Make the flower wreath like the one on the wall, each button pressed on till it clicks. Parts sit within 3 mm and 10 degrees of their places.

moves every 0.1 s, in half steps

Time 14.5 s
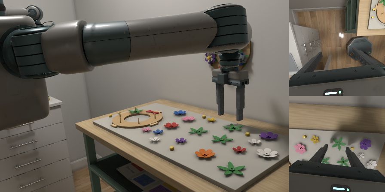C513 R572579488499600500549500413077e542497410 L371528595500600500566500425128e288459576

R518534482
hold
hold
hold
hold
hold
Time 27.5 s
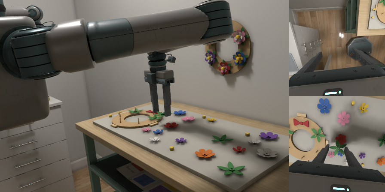C513 R507575510500600500556499417064e540492434 L371528595500600500566500425128e288459576

R376502571e468502624
R384508565e464502617
R409516552e470508591
R438524533
R466520517
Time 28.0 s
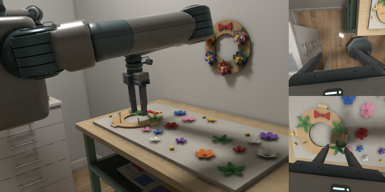C513 R486577522500600500556499417064e534493454 L371528596500600500566500425128e288459576

hold
hold
hold
hold
R501500498
R501504498
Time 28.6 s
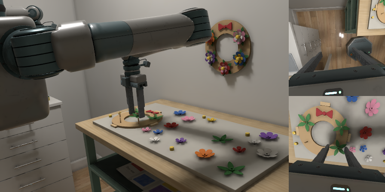C513 R484579523500600500556500417064e534494456 L371528595500600500566500425128e288459576

R501510498
R501514498
R501520498
R499526498
R499532498
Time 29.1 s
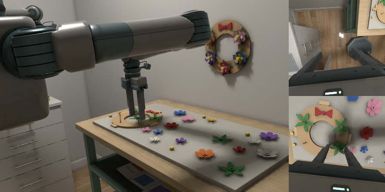C513 R484582523500600500556500417065e534496457 L371528595500600500566500425128e288459576

R499534498
R501524498
hold
hold
hold
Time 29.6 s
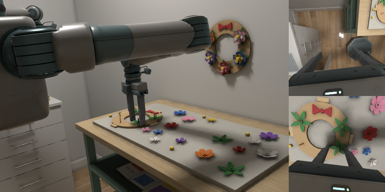C513 R484587523500600500556500417064e534499457 L371528595500600500566500425128e288459576

hold
hold
R499500496500500500513
hold
hold
R501498498
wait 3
R499482498
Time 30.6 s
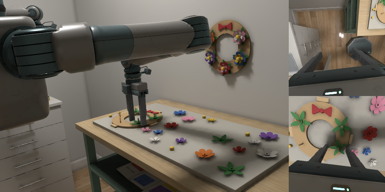C513 R485587523500600500556500417077e534500457 L371528595500600500566500425128e288459576

R504462495
R523442478
R548434458
R577446433
R598466417e534476383
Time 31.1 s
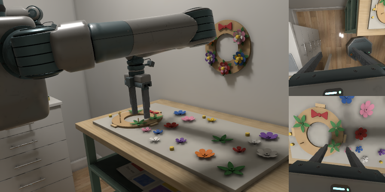C513 R490578519500600500556500417077e537494449 L371528595500600500566500425128e288459576

R612484407e531486369
R618494402
R618498400
R618500400
R618498400
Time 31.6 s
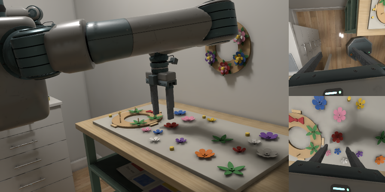C513 R513576501500600500556500417077e542493422 L371528595500600500566500425128e288459576

R618498400e500504377
R618498400e494498383
R618500400
R618500400
R618502402
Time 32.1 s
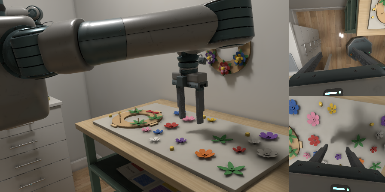C513 R536576482499600500556501417077e541494398 L371528595500600500566500425128e288459576

R610512408
R596528418
R569542439e491516462
R543546463
R520536481
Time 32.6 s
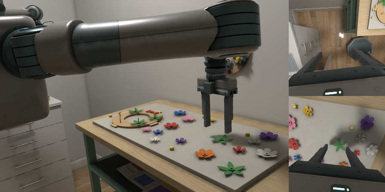C513 R554581468499600500556501417077e539497386 L371528595500600500566500425128e288458577

hold
hold
hold
hold
R498508499500502500500
R498518499
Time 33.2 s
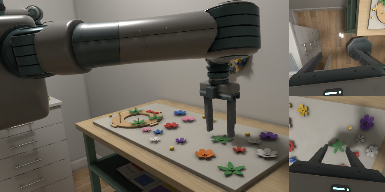C513 R555584467500600500556500417077e538498385 L371528595500600500566500425128e288458577

R498528499
R498530499
R498522499
hold
hold
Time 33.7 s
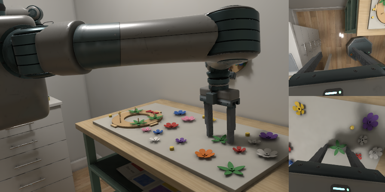C513 R555589467500600500555500417077e539500386 L371528595500600500566500425128e288458577

hold
R499498498501500498486
hold
hold
R499498498500500500500
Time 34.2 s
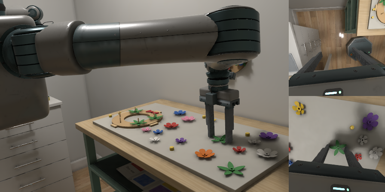C513 R555589467500600500555500417065e539500386 L371528595500600500566500425128e288458577

hold
hold
R498482499
R496464501
R484434510
R468418524
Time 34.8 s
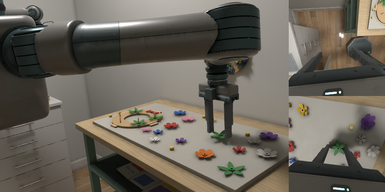C513 R554583468500600500555500417065e539498386 L371528595500600500566500425128e288458577

R439424544e507468531
R412446563e512472556
R391472578e516482572
R380488585e517486589
R378496586e515490601
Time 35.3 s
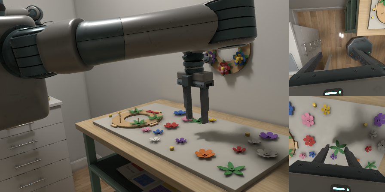C513 R536575481501600500555499417065e541493395 L371528595500600500566500425128e288458577

R378498586
R378498586
R377498588
R377500588
R377500588e493498632
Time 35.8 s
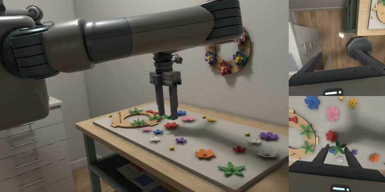C513 R512575498501600499555499417065e542492418 L371528595500600500566500425128e288458577

R378498586e486496634
R378498586e480494636
R376498586e470500641
R378500586e461504643
R378500586e452506642
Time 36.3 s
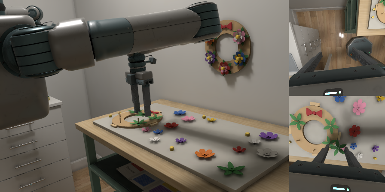C513 R488575516501600499555499417065e538491445 L371528595500600500566500425128e288458577

R380498585e445506638
R383502582e442506629
R391506576e439510619
R415516558e449512591
R440522540e464520562
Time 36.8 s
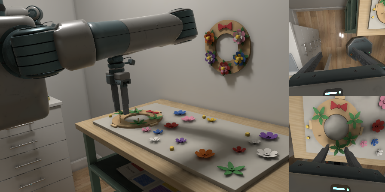C513 R467577531501600499555499417065e526493470 L371528596500600500566500425128e288458576

R469520520e479514533
Re492510514
hold
hold
R499498498
hold
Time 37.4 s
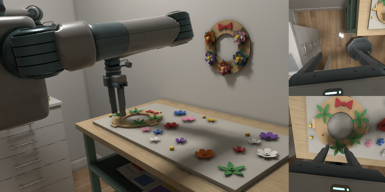C513 R465579533500600500555500417065e524494474 L371528595500600500566500425128e288458576

hold
R499500498
R499504498
R501510498
R501514498
R501520498
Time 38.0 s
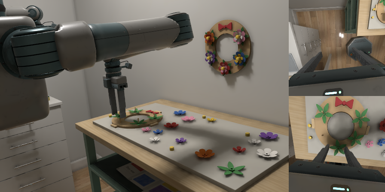C513 R465581533500600500555500417065e524495475 L371528595500600500566500425128e288458576

R499526498
R499532498
R499532498
R499524498
hold
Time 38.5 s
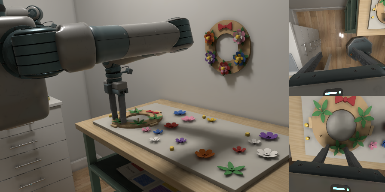C513 R464586533500600500555500417065e524499475 L371528595500600500566500425128e288458576

hold
hold
hold
R501500498500500500512
hold
hold
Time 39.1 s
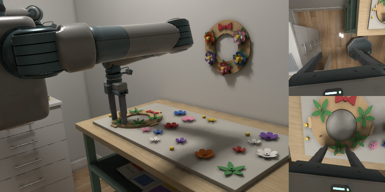C513 R464587533500600500555500417077e524500475 L371528595500600500566500425128e288458576

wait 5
R501498496
hold
hold
R499482496
R502464492
R516442474
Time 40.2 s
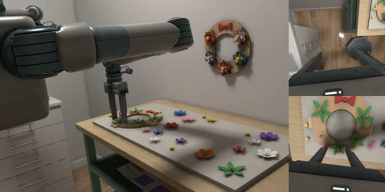C513 R465585532500600500555500417077e524498475 L371528595500600500566500425128e288458576

R532434449
R554446420500502500500
R569466396500504500500
R580486382
R583494377500504500500e558492357
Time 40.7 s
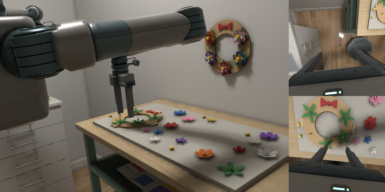C513 R475576518500600500554500416077e533493458 L371528595500600500566500425128e288459576

R584498375e549496352
R582498374500504500500e540494347
R583500373e532498340
R585498373498504499500e522500337
R585498373498504499500e514502331
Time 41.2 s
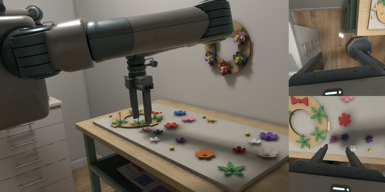C513 R492576494500600501552501415077e541492427 L371528595500600500566500425128e288459576

R584498375498504499500e504504328
R584498375498504499500e492504326
R584500375498504499500e482506327
R584500375500504500500e469508327
R584498375500504500500
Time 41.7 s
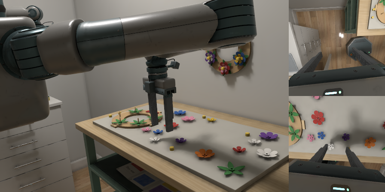C513 R508576470500600501550500413077e540493392 L371528595500600500566500425128e288459576

R584500375498504499500
R584500375498504499500
R584500375498504499500
R584498375
R584498375498504499500
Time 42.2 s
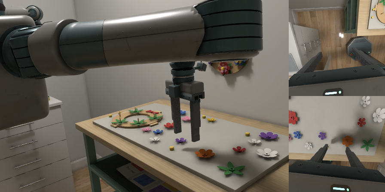C513 R525576446500600500548501412077e529496362 L371528595500600500566500425128e288459577

R582498374
R582500374499504498500
R582502376501504498500
R577514385501504498500
R566528399
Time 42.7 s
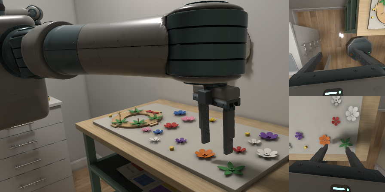C513 R542577423500600501546501411077e515500342 L371528595500600500566500425128e288458577

R547542427
R528546456498502499500
R513534479
R504518493
hold
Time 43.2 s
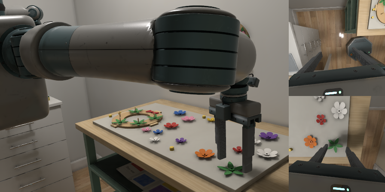C513 R548584413499600500545500411077e511501338 L371528595500600500566500425128e288458577

hold
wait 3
R498498501
hold
hold
R498498501
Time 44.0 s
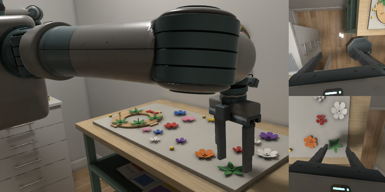C513 R548584413500600500545500411077e511501339 L371528595500600500566500425128e288458577

hold
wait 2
R499508502
R500520506
R500528506501498498500
R499530504
